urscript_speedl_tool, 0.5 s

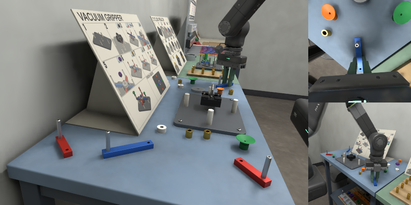R 326 243 896, 0 100 -1, -62 0 79, 15. Camera 257, 2 36 93, 100 -5 0

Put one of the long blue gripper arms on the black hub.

speedl(in_tool([0.074, -0.032, -0.065, -0.01, -0.01, 0.73]), a=5)
rq_move(235)
